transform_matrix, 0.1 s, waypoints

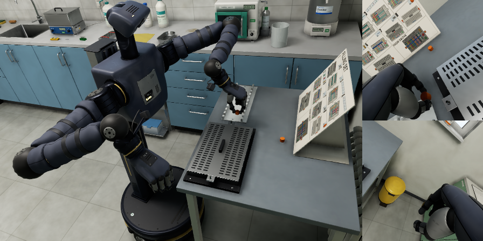R 459 -401 1083, 0 0 -100, 100 0 0, 5, tips 15 33 124, 16 61 125, 6 44 74, -10 40 66, -21 39 59. L 459 149 966, 0 0 -100, -98 -19 0, 4, tips 15 -33 125, 15 -61 126, 6 -44 65, -10 -42 58, -21 -41 52. Base. Camera 834 -765 1707, -48 63 -61, 85 52 -13
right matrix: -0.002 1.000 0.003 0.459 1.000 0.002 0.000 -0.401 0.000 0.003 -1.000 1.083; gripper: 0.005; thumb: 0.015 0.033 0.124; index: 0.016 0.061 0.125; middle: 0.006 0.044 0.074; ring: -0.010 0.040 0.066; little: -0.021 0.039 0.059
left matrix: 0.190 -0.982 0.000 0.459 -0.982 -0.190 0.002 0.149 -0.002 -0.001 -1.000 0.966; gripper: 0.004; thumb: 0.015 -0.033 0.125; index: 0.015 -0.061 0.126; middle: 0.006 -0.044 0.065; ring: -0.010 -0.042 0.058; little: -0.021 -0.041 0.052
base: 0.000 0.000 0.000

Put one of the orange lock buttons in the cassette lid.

right matrix: -0.008 1.000 0.003 0.460 1.000 0.008 0.001 -0.400 0.001 0.003 -1.000 1.083; gripper: 0.006; thumb: 0.015 0.032 0.124; index: 0.015 0.061 0.125; middle: 0.006 0.044 0.073; ring: -0.010 0.041 0.065; little: -0.021 0.039 0.060
left matrix: 0.179 -0.984 -0.004 0.444 -0.984 -0.179 -0.001 0.119 0.001 0.004 -1.000 0.956; gripper: 0.000; thumb: 0.016 -0.042 0.122; index: 0.017 -0.053 0.123; ring: -0.010 -0.041 0.058
base: -0.001 0.000 0.000
